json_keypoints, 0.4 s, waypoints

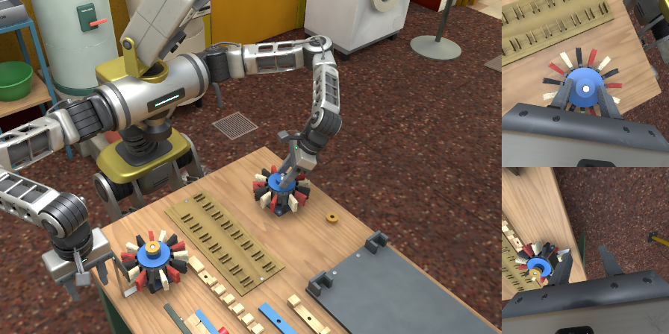R 439 -420 187, 0 0 -100, -6 -100 0, 50. L 406 163 106, -29 -35 -89, -76 65 0, 46. Base. Camera 1052 -566 1010, -54 51 -67, 67 74 2
{"right": {"points": [439.1, -420.2, 307.3, 441.2, -384.9, 187.3, 437.0, -455.1, 187.2]}, "left": {"points": [441.3, 204.3, 212.7, 380.8, 184.2, 105.8, 431.2, 141.3, 105.9]}, "base": [0.0, 0.0, 0.000]}

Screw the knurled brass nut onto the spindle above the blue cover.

{"right": {"points": [439.3, -420.7, 307.5, 441.1, -385.6, 187.5, 436.9, -455.8, 187.5]}, "left": {"points": [442.0, 206.3, 229.0, 383.3, 184.4, 121.5, 435.8, 144.2, 121.3]}, "base": [0.3, -0.1, -0.001]}
